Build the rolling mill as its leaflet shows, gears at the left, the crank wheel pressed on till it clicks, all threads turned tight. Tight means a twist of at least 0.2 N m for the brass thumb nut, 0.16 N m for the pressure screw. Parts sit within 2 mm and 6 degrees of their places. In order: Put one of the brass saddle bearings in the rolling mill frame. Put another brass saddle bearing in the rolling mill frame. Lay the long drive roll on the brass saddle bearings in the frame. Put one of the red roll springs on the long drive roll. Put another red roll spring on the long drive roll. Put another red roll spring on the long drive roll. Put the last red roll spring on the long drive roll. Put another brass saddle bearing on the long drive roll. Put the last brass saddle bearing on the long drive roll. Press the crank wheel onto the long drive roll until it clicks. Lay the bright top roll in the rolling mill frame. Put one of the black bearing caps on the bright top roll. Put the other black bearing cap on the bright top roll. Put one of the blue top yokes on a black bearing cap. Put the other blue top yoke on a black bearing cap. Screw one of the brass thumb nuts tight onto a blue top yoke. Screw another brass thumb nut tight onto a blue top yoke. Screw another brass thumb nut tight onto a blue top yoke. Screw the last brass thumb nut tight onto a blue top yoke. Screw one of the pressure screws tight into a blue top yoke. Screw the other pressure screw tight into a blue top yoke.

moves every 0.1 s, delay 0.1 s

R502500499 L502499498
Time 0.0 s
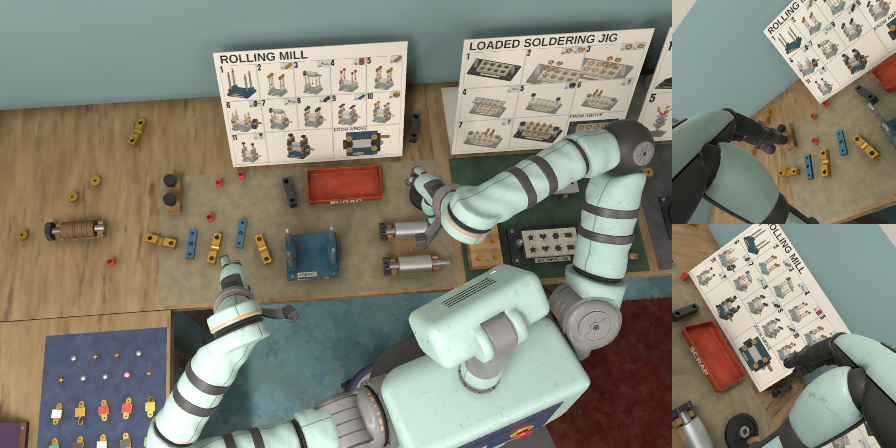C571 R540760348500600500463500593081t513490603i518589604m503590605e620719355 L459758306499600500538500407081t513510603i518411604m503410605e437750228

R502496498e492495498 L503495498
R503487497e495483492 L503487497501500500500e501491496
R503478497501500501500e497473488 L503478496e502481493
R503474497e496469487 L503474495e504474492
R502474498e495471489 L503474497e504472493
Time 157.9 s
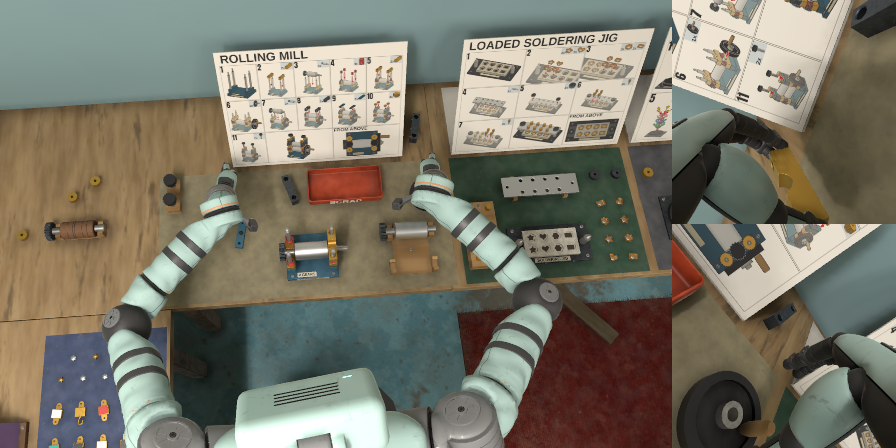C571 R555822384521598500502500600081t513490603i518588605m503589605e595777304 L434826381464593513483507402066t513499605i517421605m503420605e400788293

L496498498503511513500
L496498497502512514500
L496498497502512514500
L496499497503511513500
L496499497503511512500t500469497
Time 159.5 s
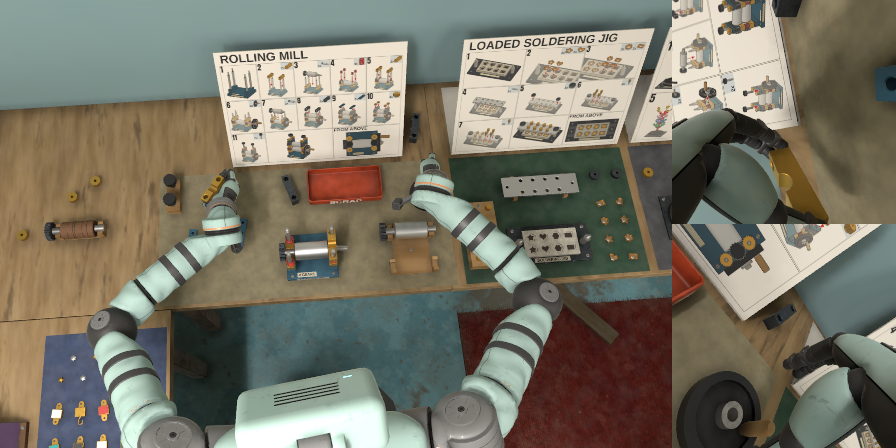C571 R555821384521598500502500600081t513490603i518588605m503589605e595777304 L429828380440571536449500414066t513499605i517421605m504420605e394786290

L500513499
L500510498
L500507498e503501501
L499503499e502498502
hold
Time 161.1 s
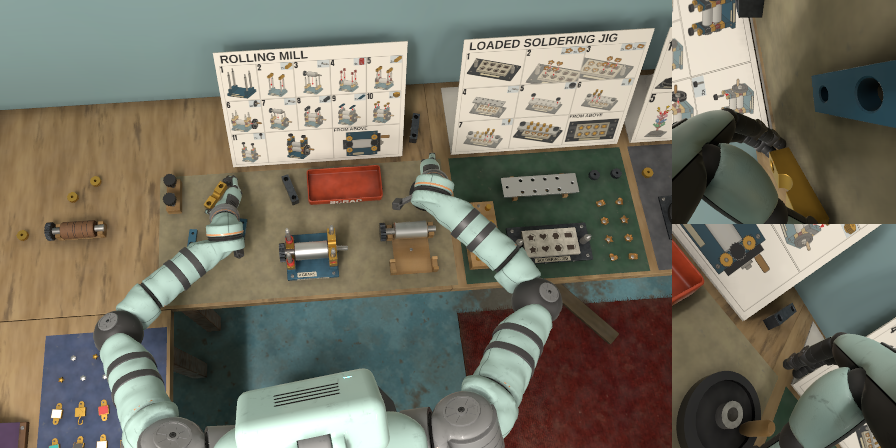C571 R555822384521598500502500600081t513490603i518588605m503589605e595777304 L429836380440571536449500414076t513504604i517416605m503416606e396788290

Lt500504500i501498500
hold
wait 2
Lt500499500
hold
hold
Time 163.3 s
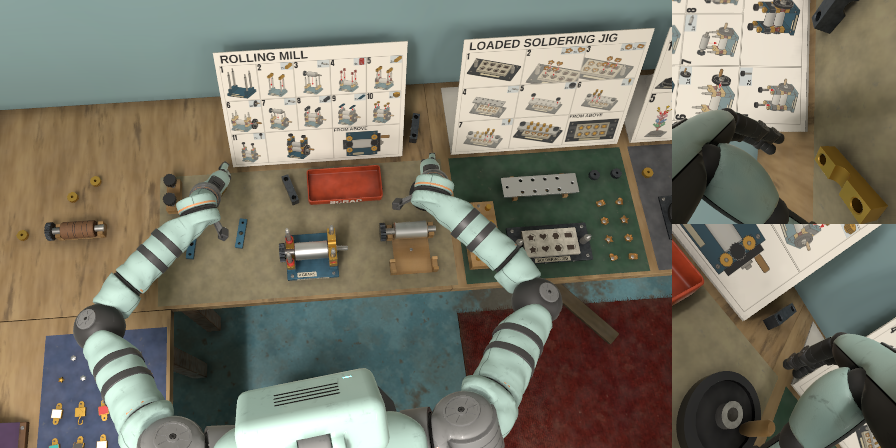C571 R555822384521598500502500600081t513490603i518588605m503589605e595777304 L428823381460588524449500414081t513510603i518410604m503411605e390779291

hold
L500509498
L500519498500499500500
L500521498
L500518499
L500516499
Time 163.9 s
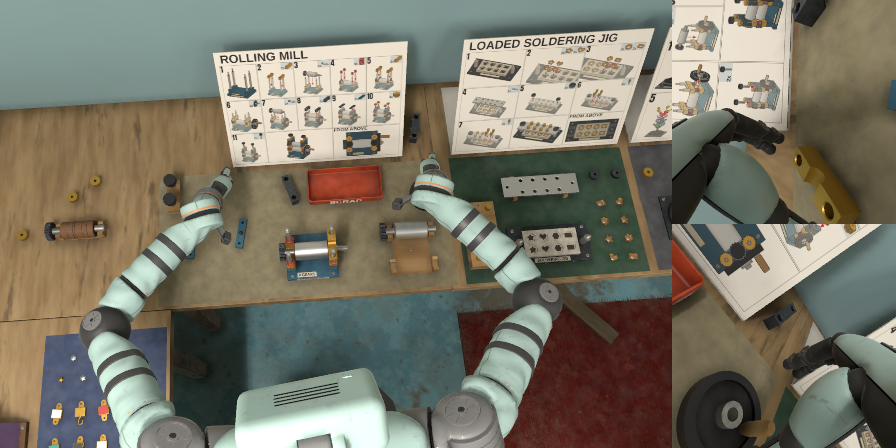C571 R555822384521598500502500600081t513490603i518588605m503589605e595777304 L428830381460589524449500414081t513510603i518410604m503411605e392782291

L500513498
L500507498
hold
hold
Lt500492502i500503501m500502500
Lt500490502i500505502m500505500
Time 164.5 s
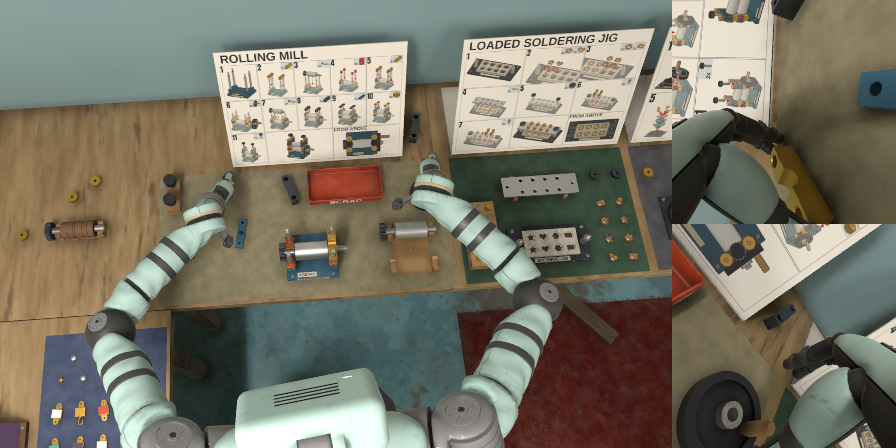C571 R555821384521598500502500600081t513490603i518588605m503589605e595777304 L428836381460588524449500414081t513510603i518410604m503411605e393785290

Lt500491501
Lt500494500i500505500m500504500
Lt500501500i500503500m500504500
Li500497499m500505500
hold
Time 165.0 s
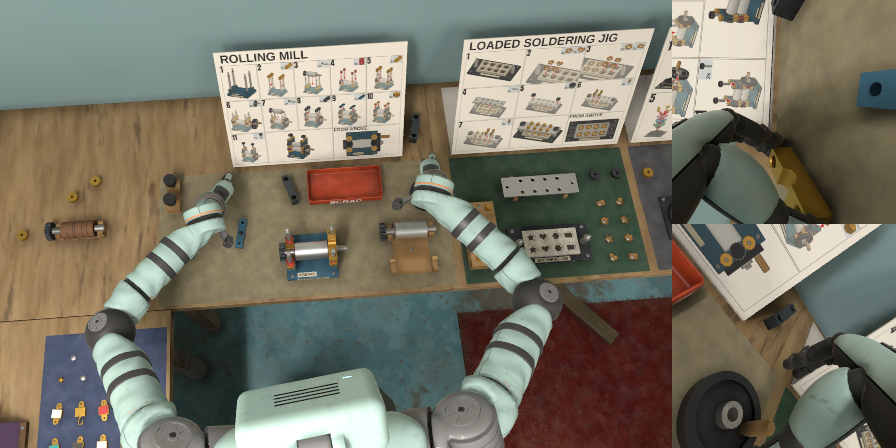C571 R555821384521598500502500600081t513490603i518588605m503589605e595777304 L429836381460588524449500414072t513502604i518418606m503416605e393785290

Lm500505500
Lm500505500
Lt500495501i499500500m500501500
Lt500484502i499508502m500504500
Lt501473500i499515502m500507499
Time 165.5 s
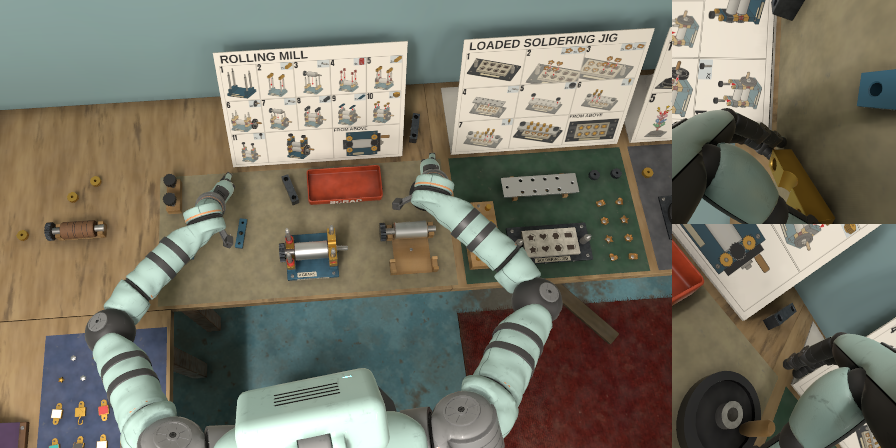C571 R555822384521598500502500600081t513490603i518588605m503589605e595777304 L429836381460588524449500414072t513503605i518416606m503421605e393785290

Lt501472499i500516502m500510499
Lm500512499
Li499514502m501513499
Lm501514499
Lt500476498i498507501m502517499
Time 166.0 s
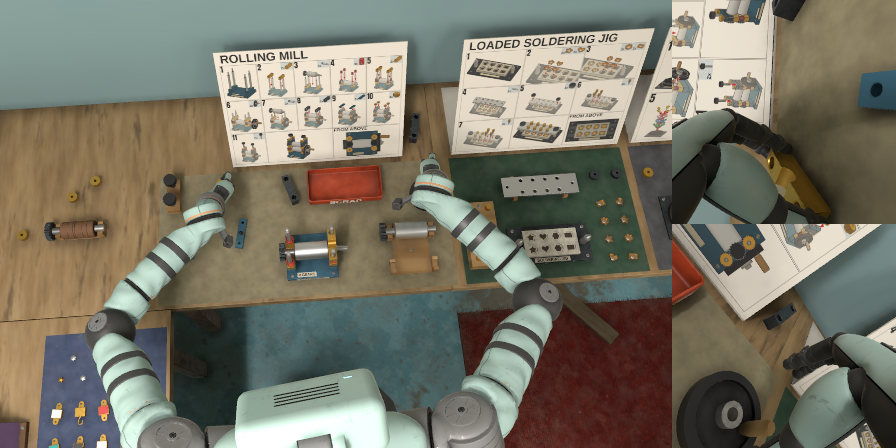C571 R555821384521598500502500600081t513490603i518588605m503589605e595777304 L429835381460588524449500414062t513497606i519425608m502418605e393785290

hold
L500498499
L501488498501499500500
L504476496501498500500e497489504
L512470489500496500500
L520468482499494499500
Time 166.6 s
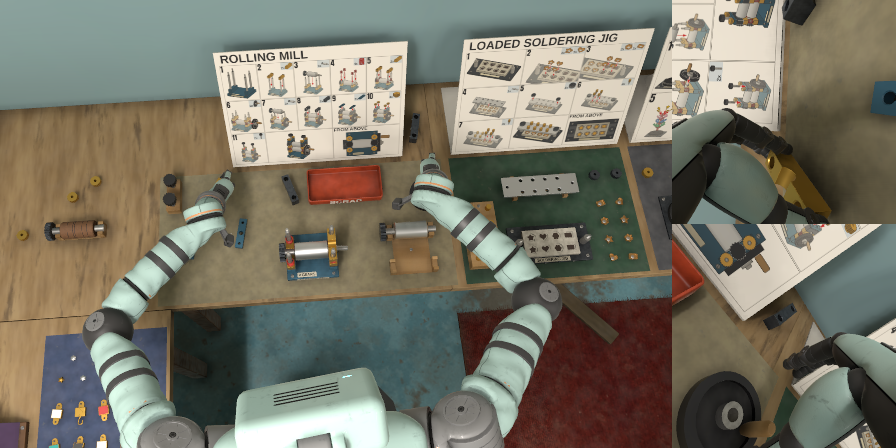C571 R555822384521598500502500600081t513490603i518588605m503589605e595777304 L429831380459588523451500413062t514496606i518425608m502418605e392783290

L526466478499492499500t499477498i498504500m503518498
L530466476499491499500
L533467474499491499500
L534470472499490499500
L535471471499489499500
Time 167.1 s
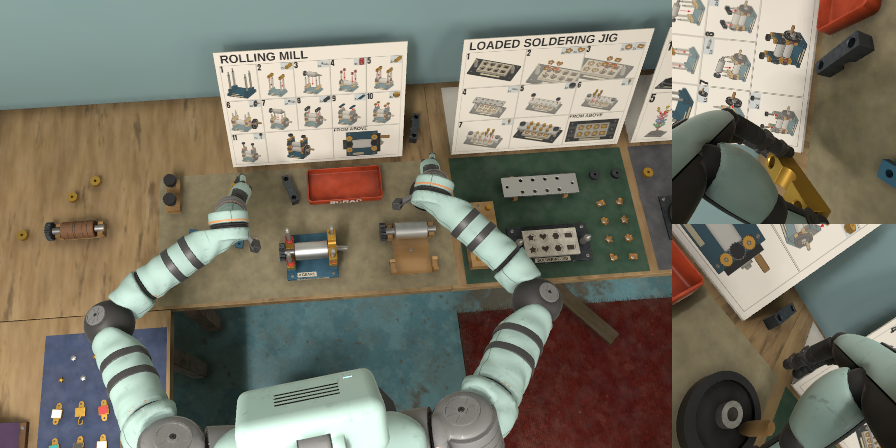C571 R555822384521598500502500600081t513490603i518588605m503589605e595777304 L444814368459590516464500407060t513496605i518429608m502418605e395780294

L535471471499489499500
L535471471499490499500
L535473471499490499500
L536478471499489499500t499476498i498500500m503519499e531479520
L536484471499489499500e526457523
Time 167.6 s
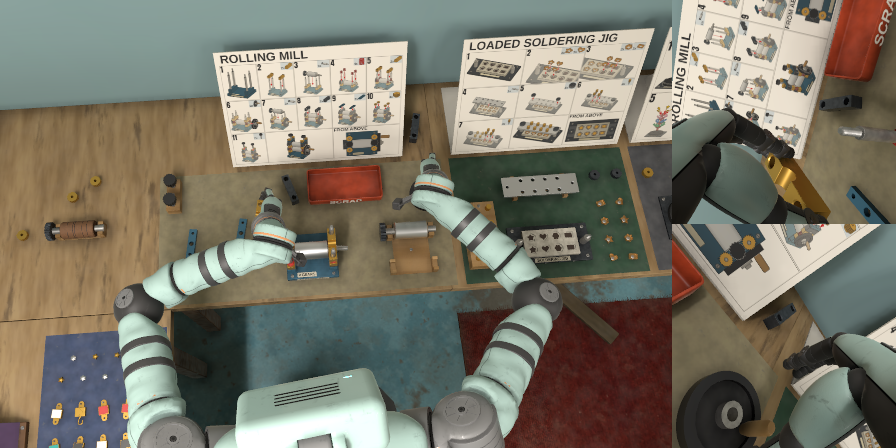C571 R555822384521598500502500600081t513490603i518588605m503589605e595777304 L463800353459591507483500402060t513496605i518430608m502418605e409779302

L528492476500491499500e520454518
L519499482500493499500e516465511
L510500489e510482505
L502499496499499500500
L499498499
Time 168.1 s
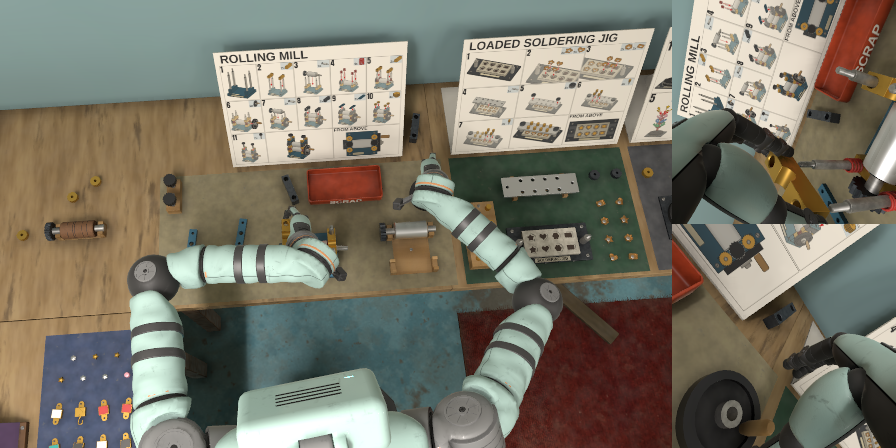C571 R555822384521598500502500600081t513490603i518588605m503589605e595777304 L476797342460592502497500400060t513496605i518428608m503417606e419760310

hold
hold
L500501497500500497500
L501505496501500495500e494509498
L500510497501500496500e495506498
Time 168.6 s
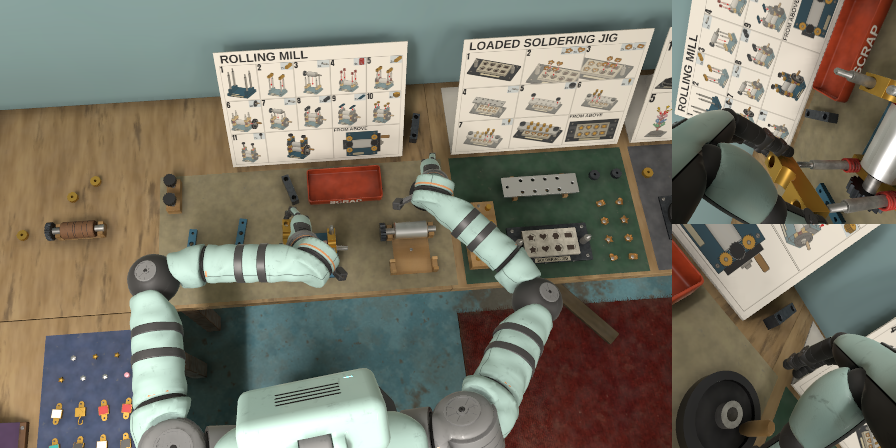C571 R555822384521598500502500600081t513490603i518588605m503589605e595777304 L476798342461592501497500400060t512496605i518428608m503417606e418761310

L500514498e498508498
L500509499
L500503499
L500500499t500477498i497502499m503520498
L499500499
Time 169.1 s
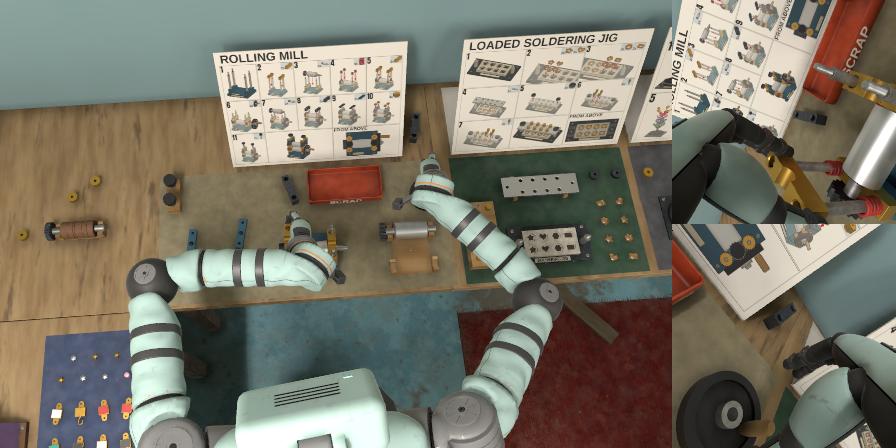C571 R555822384521598500502500600081t513490603i518588605m503589605e595777304 L477804342464593501497500400060t512496605i518428608m503417606e417764309

hold
L498499498
L499500497
L500501497
L500504498
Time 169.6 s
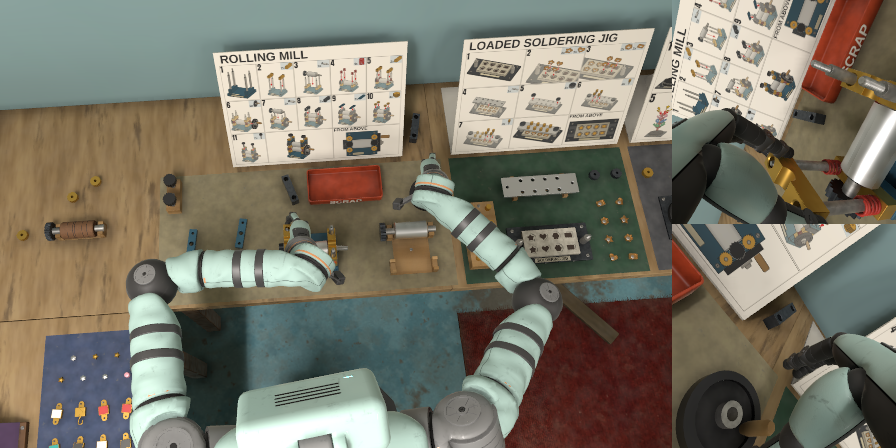C571 R555822384521598500502500600081t513490603i518588605m503589605e595777304 L477805342464593502497500400060t512496605i518429608m503418605e417764309

L500510499
L500516499
L500519498t502477498i497499499
L500517498
L500513498
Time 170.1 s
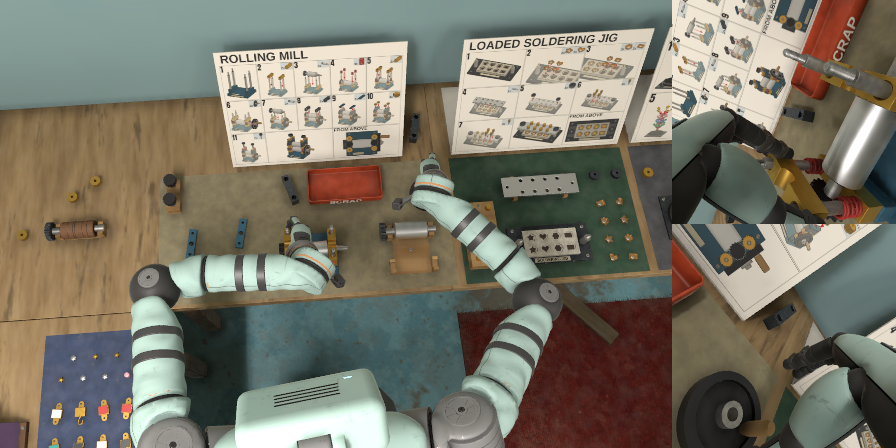C571 R555821384521598500502500600081t513490603i518588605m503589605e595777304 L477812342464593501497500400060t511496605i517430608m503417605e417770308

L500506498
hold
Lt503477498
hold
L500498499
Lt502487500i499500500m502512500
L500498499500500500500t500499500i500499500m500501500
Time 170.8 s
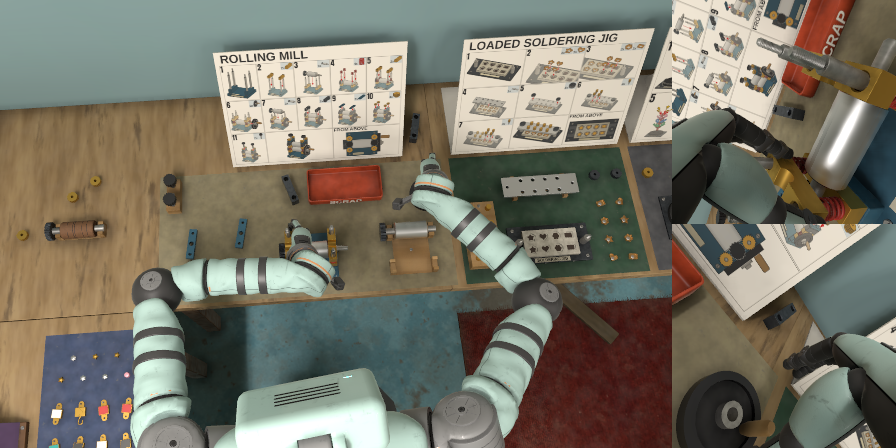C571 R555822384521598500502500600081t513490603i518588605m503589605e595777304 L477816342465593502497500400060t512496605i517429608m503417605e417772307

Lt500501500m500499500
Lt500501500i500498500m500498500
Lt500501500m500498500
Lt500502500m500498500
Lt500510499i500492499m500496500
Lt501510499i500488498
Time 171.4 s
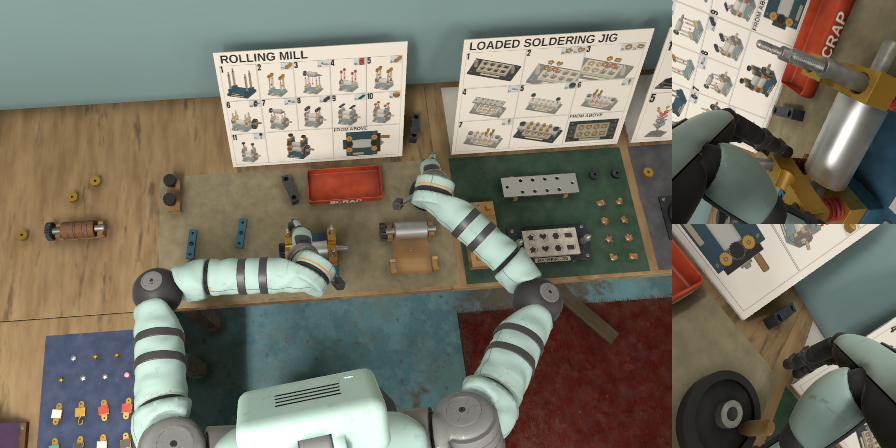C571 R555822384521598500502500600081t513490603i518588605m503589605e595777304 L477816342465593501497500400065t512499605i517428608m503414605e417772307

Lt501508499i500487497m501498500
Lt501504499i500490497
hold
Li500497499
hold
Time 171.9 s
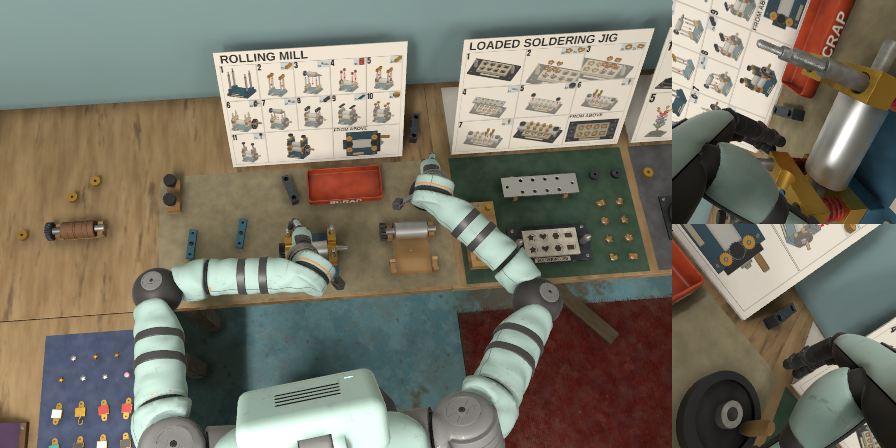C571 R555822384521598500502500600081t513490603i518588605m503589605e595777304 L477816342464593501497500400081t513509604i517413605m504411606e417772307

hold
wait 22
R499500499 L499496498
R499510498 L499482498
R498521497500499500500 L500468499
R499523497 L500460499
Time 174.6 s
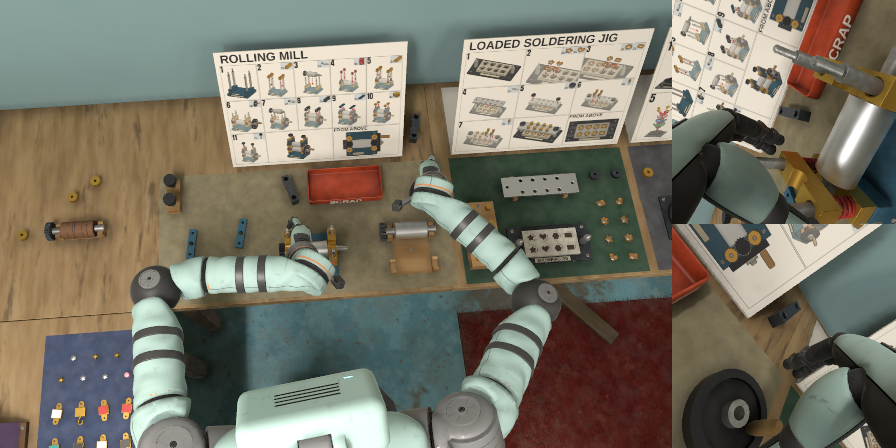C571 R555825384521598499502500600081t513490603i518588605m503589605e595778304 L477811342465594502497500400081t513510604i517412604m504411606e417770307

R499521497 L499459500500500499500t500501500i500499500m500499500e499475505
R499518498 L497471503500499496500e496488501
R499514499t500508501i500497500m500497500 L495484508500497493500e492502498
R499507499t500510501i500495500m500495500 L493493513500495489500
R499502499t500510501i500498500m500495500 L492498515501495486500
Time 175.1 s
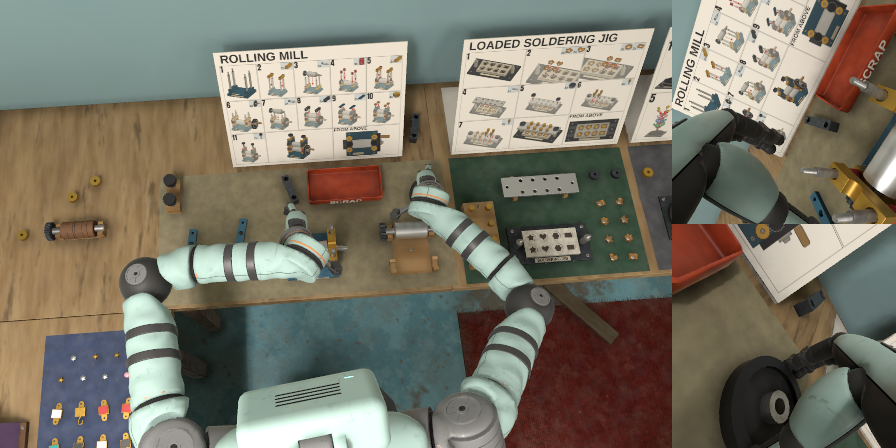C571 R555836383521598500501500600081t513493603i518587605m503588605e593784302 L476797345472596501500501400081t513511603i517412604m504410606e415761309

Rt500503501i500501500m500495500 L494499509501497491500
Rm500495500 L497499502
Rt500511501i500496501m500497500
Rt501529501i500485503m500493501
R500496498t502544496i499475503m500487500 L499499500501500498500
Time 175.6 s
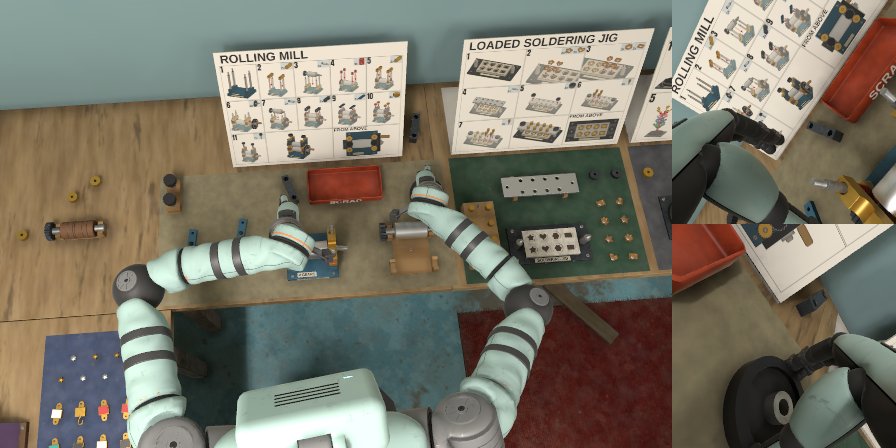C571 R555836383521598500501500600078t513494604i518586605m503584605e593784302 L474797348483598500504501400081t513511603i517412604m504410606e411765307

R499486498500500501500t503548494i499472503m500485500 L496499508501497492500
R497474497500500503500 L492499515500495486500
R493471493500500507500 L490499518501494484500
R490474489500500511500 L490499518502494483500
R487474486500499515500 L490499518502494483500
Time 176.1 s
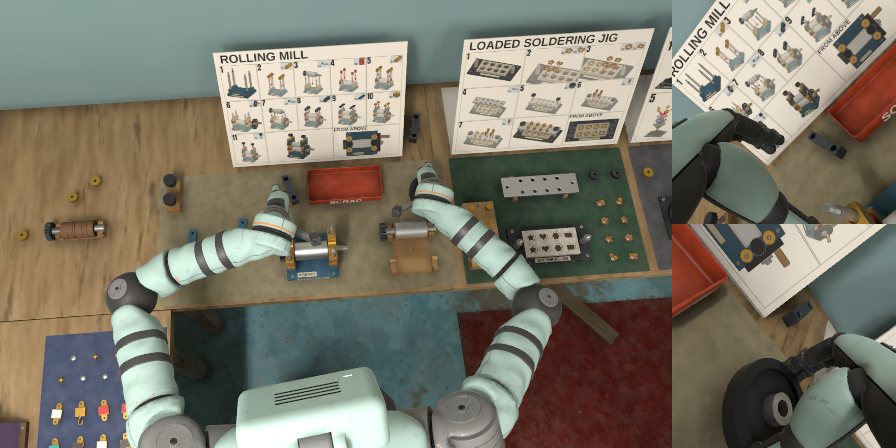C571 R553827381513599500501500600075t513495604i518584606m503582605e596781302 L472797356503600501511501401081t513511603i517412604m504410606e406770304

R486473485499499518500 L490499518502494483500
R485472485499499519500 L491500518503494483500
R485473484499499519500 L491503518504494483500
R484475484499499519500 L490509517504494483500
R484478484500499519500 L490516517504493484500
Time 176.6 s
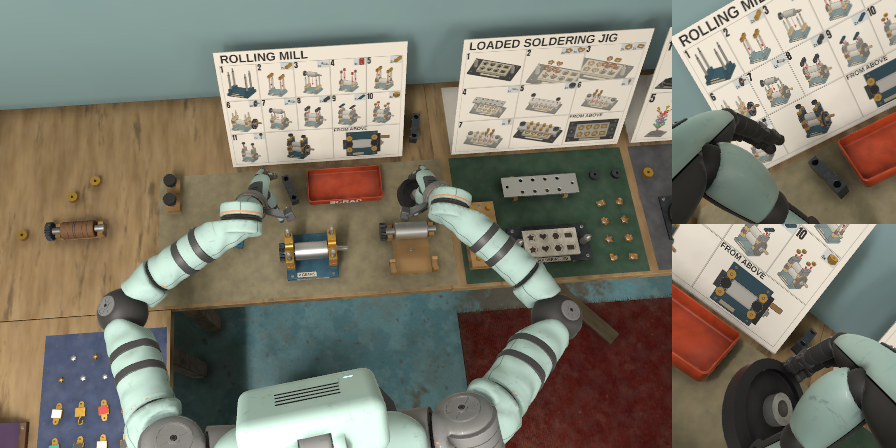C571 R544814373480598499499501600075t512495604i518583606m503582605e604778296 L468798367534594508522500403081t513511603i517412604m504410606e400778298

R484484484500499519500 L490525517505493484500
R485489484499499519500 L491533517506494484500
R484492484499499519500 L491536517506494484500
R484493484499499519500 L492535516506494485500
R484493484499499519500 L494528512505495488500
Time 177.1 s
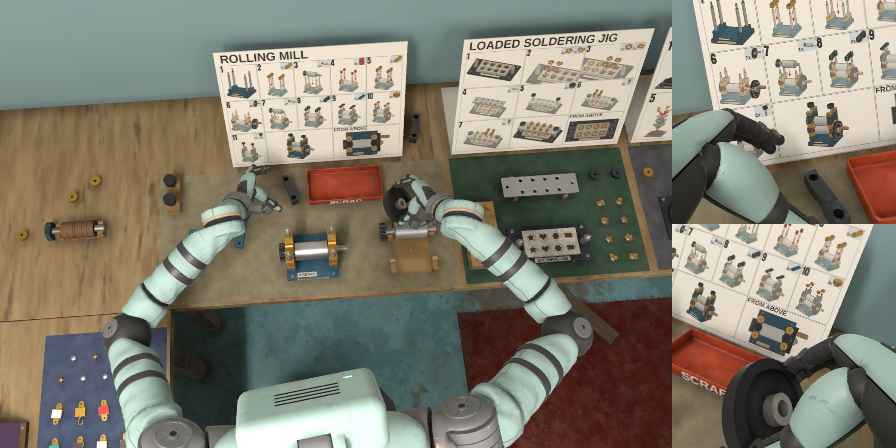C571 R534807365447585497497502600075t512495604i518583606m503582606e609781289 L463814377559578521534500406081t513511603i517412605m504410606e399792289

R484493483500499519500 L496520507503497491500
R484494483500500519500 L498510503502498495500
R484494484499500519500
R484494484499499519500 L500499499
R484494484500499519500
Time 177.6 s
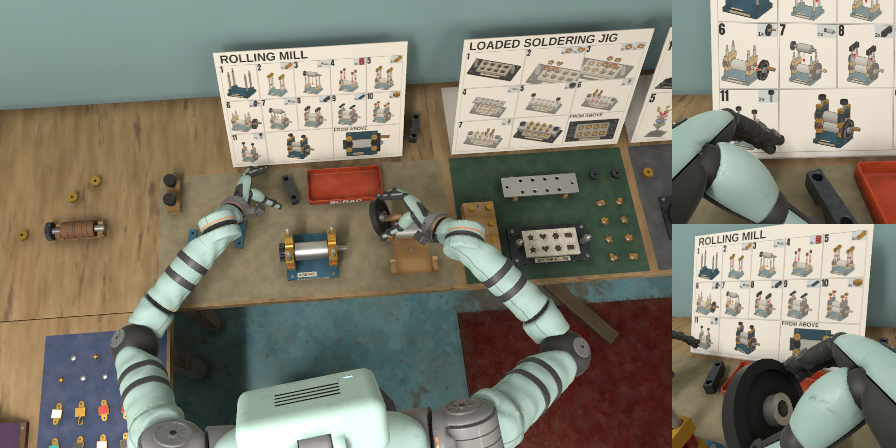C571 R525803356420560495495502600075t512495604i518583606m502582606e610789281 L462822381566570527538500407081t513511603i517412605m504410606e401799285

R483494484500499519500
R483494484500499519500
R484494485500499518500i498475502m502486499
R485496486500499515500
R489504490500499511500
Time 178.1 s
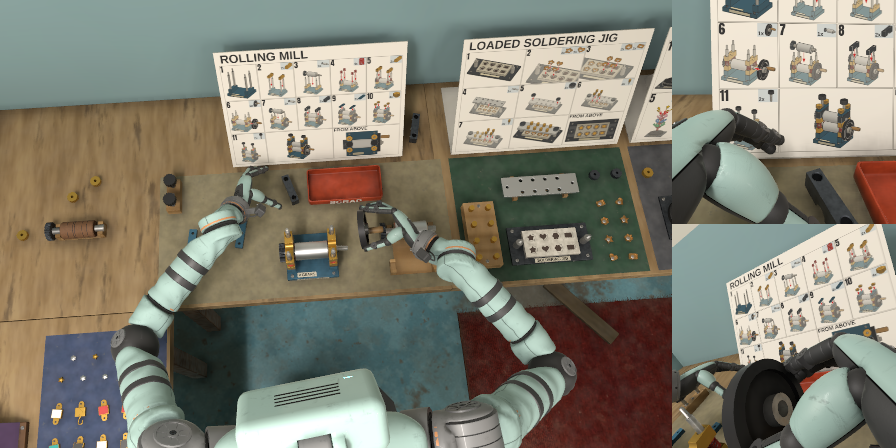C571 R516800348405529493493500600075t512495604i518583606m503582605e606800273 L462822381566570527538500407081t513511603i517412605m504410606e401799285

R493513493500500507500
R495522496500500504500
R497530498
R498533499
R499533499
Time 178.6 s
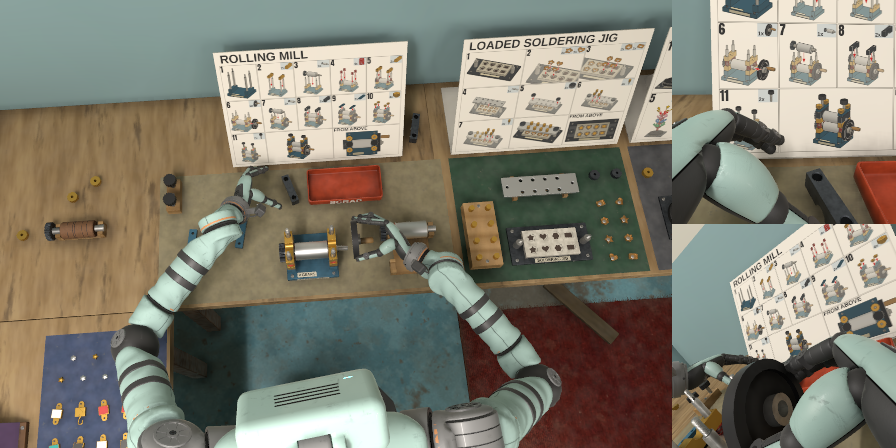C571 R513812346402520493493500600075t512495604i518583606m503582605e601808267 L462822381566570527538500407081t513511603i517412605m504410606e401799285

R499529498
R499523498
R499512499
hold
hold
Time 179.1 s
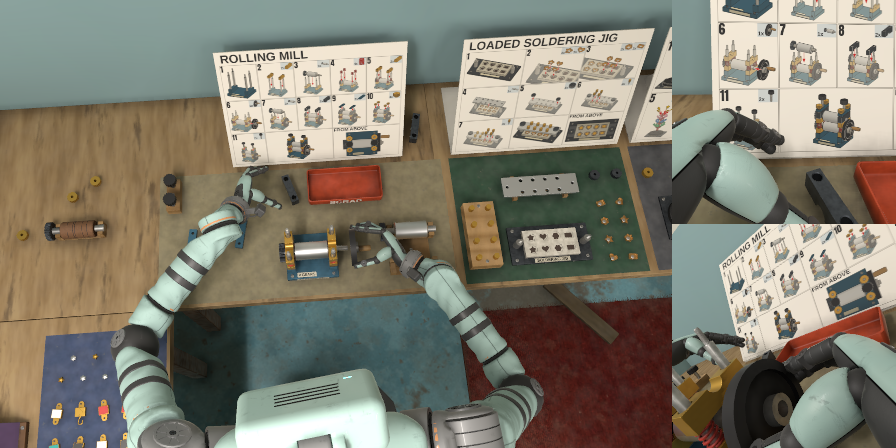C571 R512824346402520493493500600075t512495604i518584606m503582605e594815263 L462822381566570527538500407081t513511603i517412605m504410606e401799285

hold
R497497499499500501500t505549493i498474502
R494497499499501502500
R492498499
R492498498
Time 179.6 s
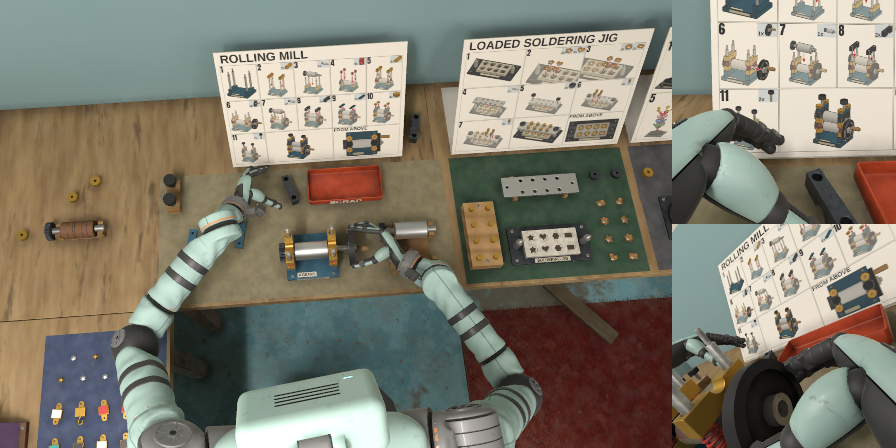C571 R510824346402518493494501600075t513495604i517583606m503582605e594816263 L462822381566570527538500407081t513511603i517412605m504410606e401799285

R495497498
hold
hold
R493498498
R486498498
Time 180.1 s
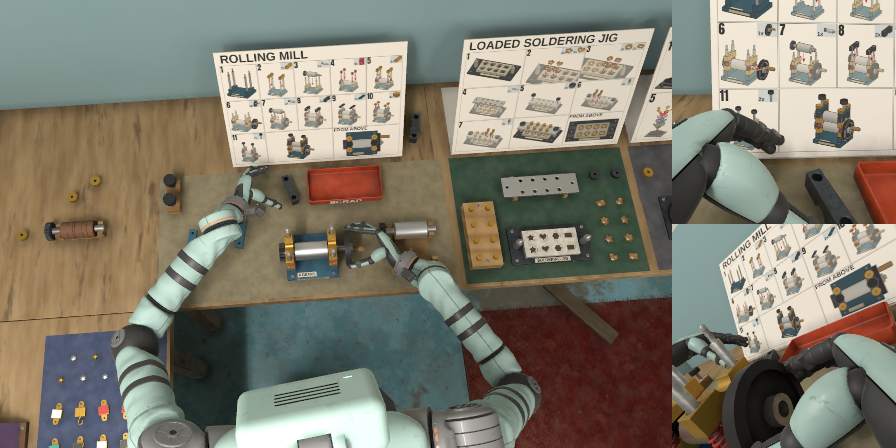C571 R509824346402518494494501600075t512495604i517583606m503582605e593816263 L462822381566570527538500407081t513511603i517412605m504410606e401799285

R485497498
R487497498
R489497498
R486498498
R485498498t504549493i500473502m501486499
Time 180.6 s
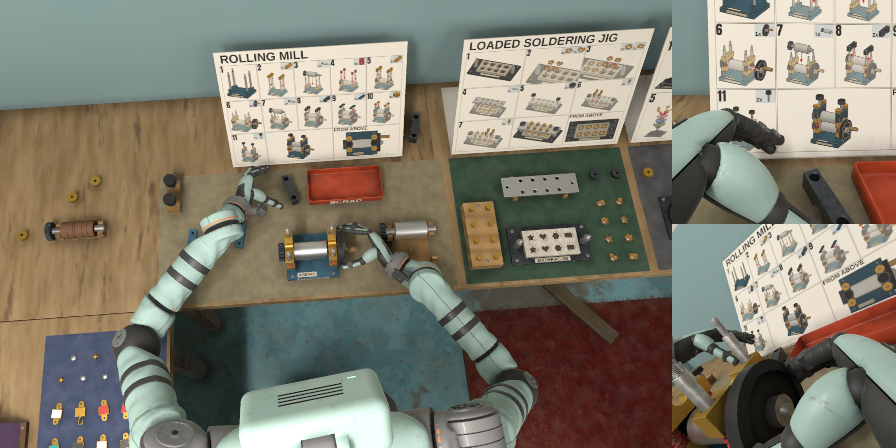C571 R504824345402518494494501600075t511495604i517583606m502582605e591816266 L463822381566571527538500407081t513511603i517412605m504410606e401799285

hold
hold
R487498498501499500500
hold
hold
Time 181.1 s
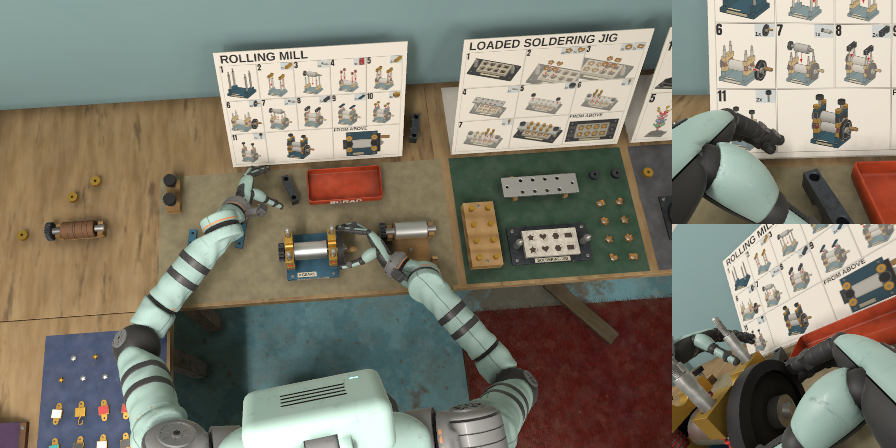C571 R504824346402518494494501600075t509495604i517583606m502582605e591816266 L463822381566571527538500407081t513511603i517412605m504410606e401799285

R493498498
R499498498
R503498498
R507498499
R507498499
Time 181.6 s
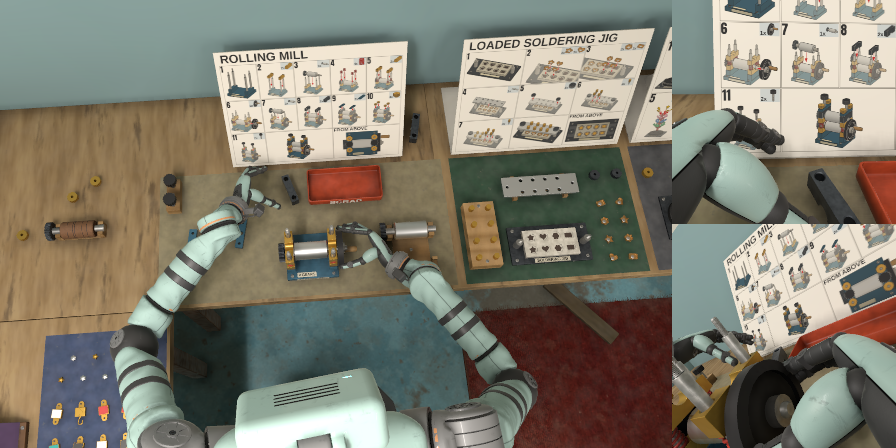C571 R504824346402518493493501600075t510495604i518583606m502582605e592816265 L461822381566570527538500407081t513511603i517412605m504410606e401799285

hold
hold
R500497499500500499500
R498497499
R498497498500500499500
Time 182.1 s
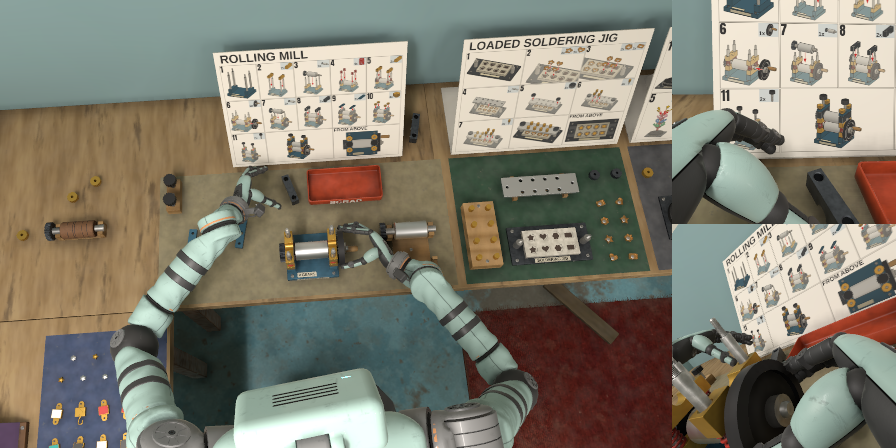C571 R505824346402519494494501600075t510495604i518583606m502582605e592816265 L462822381566570527538500407081t513511603i517412605m504410606e401799285

hold
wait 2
Rt502525501i499487502m501492500
Rt501500500i500501500m500499500
Rt500499500m500501500
Rt501499500i500501499m500502500
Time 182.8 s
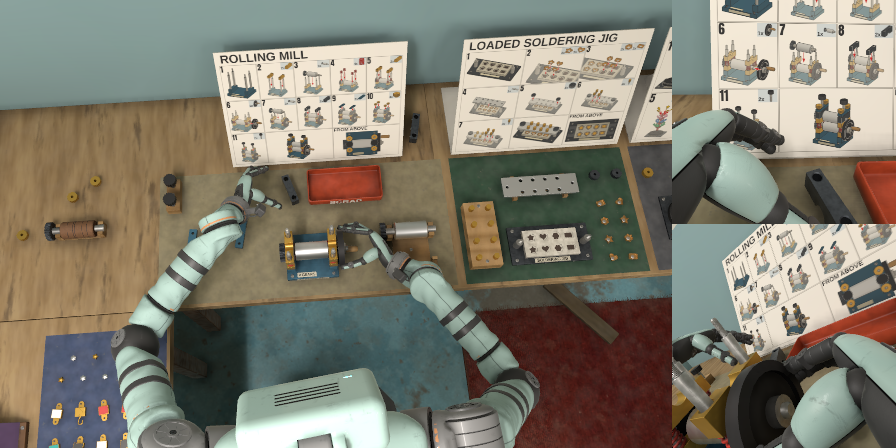C571 R505824345402519494494501600077t509494603i518584606m502583605e593815266 L462822381566570527538500407081t513511603i517412605m504410606e401799285

Rt501499500m500502500
Rt501498500m500502500
Rt500497500m500504500
Rm500503500
hold
Ri500501500
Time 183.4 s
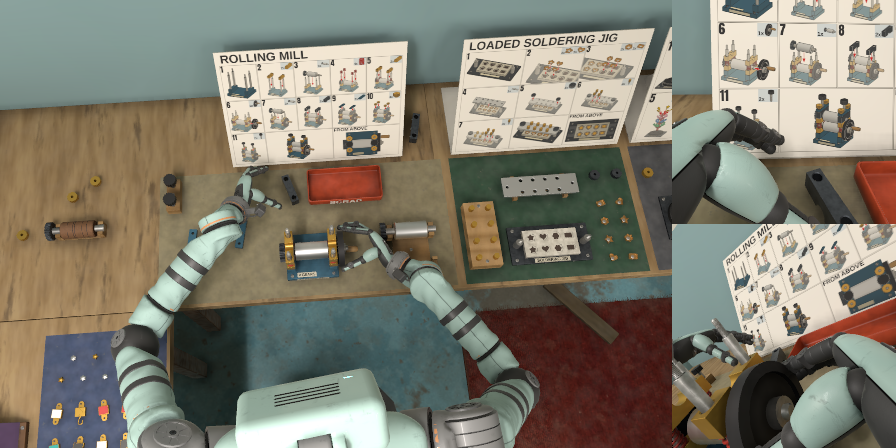C571 R505824345402519494494501600081t509489603i518584606m502588605e593815266 L462822381566570527538500407081t513511603i517412605m504410606e401799285

Ri500502499
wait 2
Ri501501500
R502498499
R511496500
R517490500i500501500
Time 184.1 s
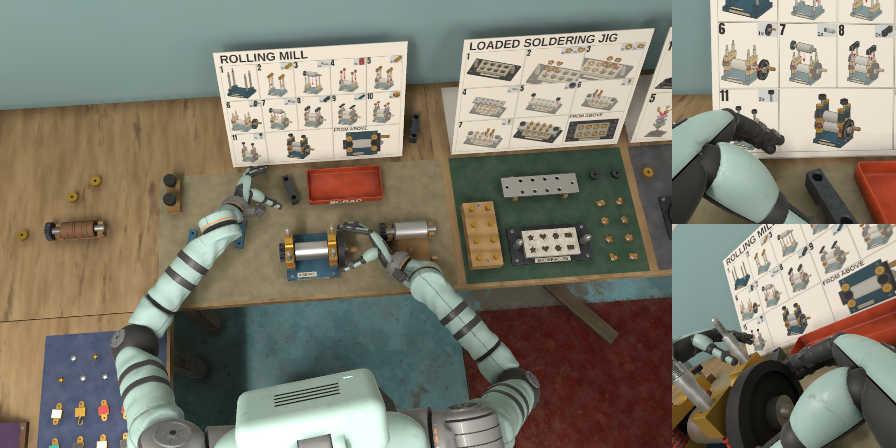C571 R505824345402519494494501600081t509489603i519585606m502588605e593815266 L462822381566570527538500407081t513511603i517412605m504410606e401799285

R513478500t502499500i499502499m501501500
R507465500t503500500
R505454500i499503499
R505450499500500499500e516479513
R506455500501500497500t501500500
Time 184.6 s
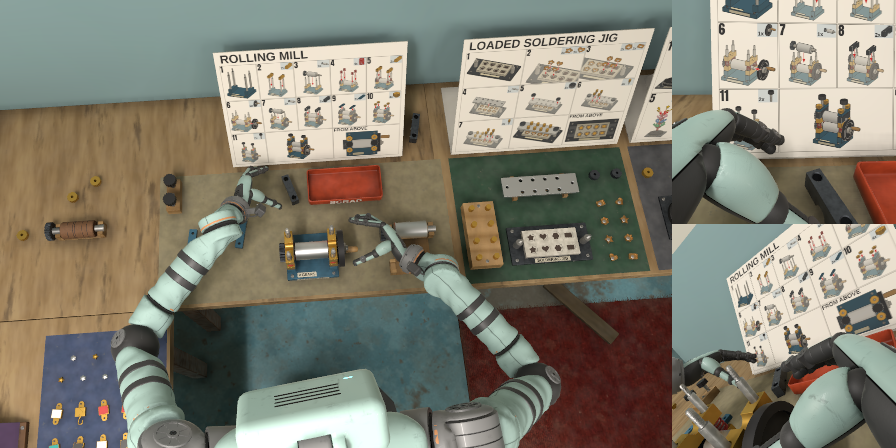C571 R511810346402520494494501600081t511489603i518585606m503589605e602807269 L462822381566570527538500407081t513511603i517412605m504410606e401799285

R507466501501500494500t501509501i500497500m500496500
R509482502501499490500t501510502i500490501m500491500
R511497504501499485500t501509501i500489500m500488500
R513504505501500483500t500507501i500496500m500494500
R513507505501500482500t500505500i500497500m500495500
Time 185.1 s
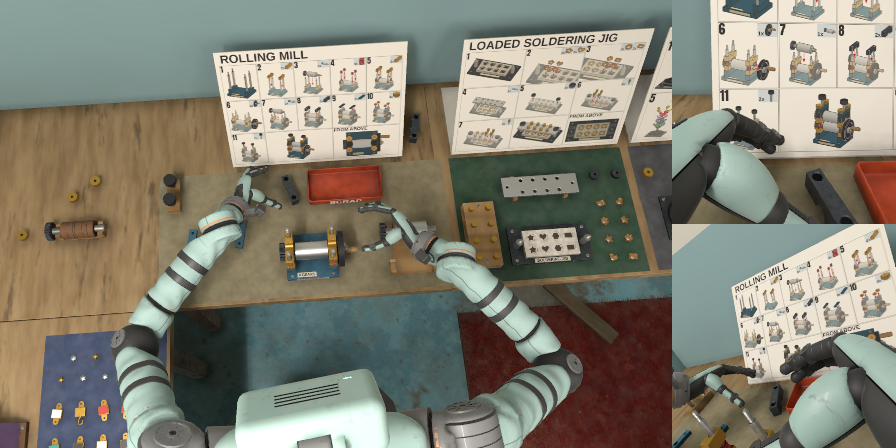C571 R516797348407535494493500600069t513498604i517579606m503581605e609796274 L462822381566570527538500407081t513511603i517412605m504410606e401799285

R513508504501500481500t500506500i500497500m500498500
R513507504501500481500t500499500i501500500m500499500
R512507505501499481500t500505500i500497500m500498500
R512508505502499481500t500499500i501500500
R512508505502500481500i500499500
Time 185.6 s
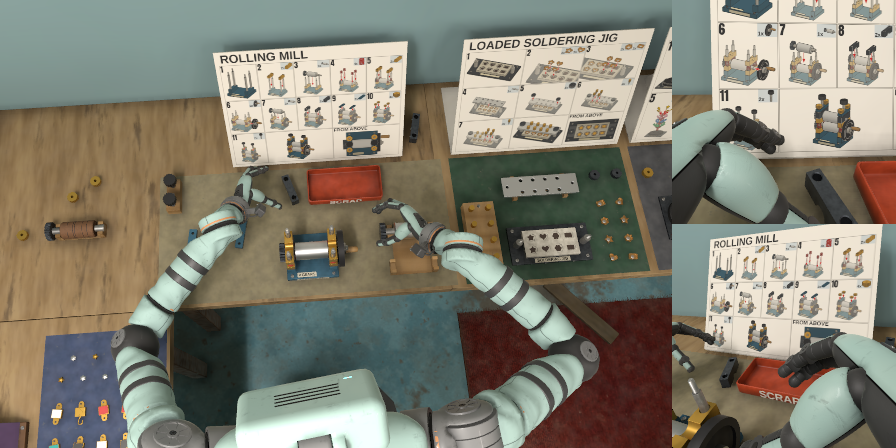C571 R524803351425565494493501600061t513503605i518576605m503577605e613786280 L462822381566570527538500407081t513511603i517412605m504410606e401799285

R512508505501500481500i500501500
R512508505501500481500
R512508504501500481500
R512509504501500481500
R512509505501500481500
